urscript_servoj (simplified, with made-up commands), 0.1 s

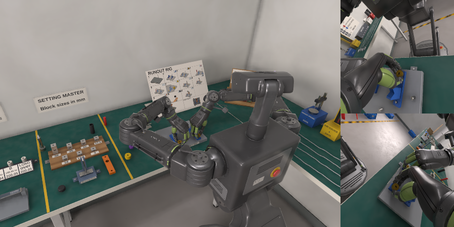R joints 87 41 -92 104 112 -59 -46, 409 -63 48, -1 -1 -100, -19 98 -1, 17, tips 14 32 124, 24 64 125, 6 63 125, -10 42 57, -22 42 51. L joints 90 27 -97 85 129 -82 -91, 410 57 49, -1 -1 -100, 81 58 -1, 16, tips 15 -31 124, 24 -63 126, 6 -60 124, -10 -41 57, -22 -41 51. Torso joints 369. Base. Camera -386 585 882, 71 -42 -57, -49 -87 2
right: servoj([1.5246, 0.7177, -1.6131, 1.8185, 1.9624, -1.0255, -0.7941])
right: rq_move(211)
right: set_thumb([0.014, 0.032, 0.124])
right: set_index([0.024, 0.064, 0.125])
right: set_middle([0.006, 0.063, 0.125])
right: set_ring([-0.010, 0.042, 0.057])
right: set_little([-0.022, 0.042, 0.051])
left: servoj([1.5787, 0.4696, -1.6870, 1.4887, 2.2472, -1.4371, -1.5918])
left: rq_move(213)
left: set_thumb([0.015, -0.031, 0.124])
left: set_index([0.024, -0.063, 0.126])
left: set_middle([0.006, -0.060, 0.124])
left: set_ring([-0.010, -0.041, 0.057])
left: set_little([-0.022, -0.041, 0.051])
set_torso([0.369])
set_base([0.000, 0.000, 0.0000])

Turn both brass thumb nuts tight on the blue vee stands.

right: servoj([1.5814, 0.7846, -1.6952, 1.9641, 1.7337, -0.8372, -0.3179])
right: rq_move(252)
right: set_thumb([0.016, 0.042, 0.121])
right: set_index([0.023, 0.059, 0.124])
right: set_middle([0.006, 0.060, 0.123])
right: set_ring([-0.010, 0.042, 0.056])
right: set_little([-0.021, 0.042, 0.051])
left: servoj([1.5832, 0.3415, -1.6934, 1.3741, 2.2203, -1.6588, -1.8821])
left: rq_move(253)
left: set_thumb([0.017, -0.045, 0.120])
left: set_index([0.023, -0.054, 0.123])
left: set_middle([0.006, -0.056, 0.123])
left: set_ring([-0.010, -0.042, 0.056])
left: set_little([-0.021, -0.041, 0.051])
set_base([0.000, 0.000, -0.0001])
